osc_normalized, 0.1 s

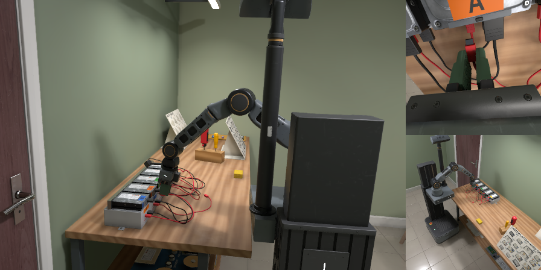R 156 549 101, 2 18 -98, 100 -6 0, 12. Base. Camera -1046 283 598, 98 9 -20, 10 -99 3

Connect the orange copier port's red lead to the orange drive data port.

[0.003, 0.014, -0.001, 0.000, 0.000, 0.028, 1.00, 0.000, 0.000, 0.000]
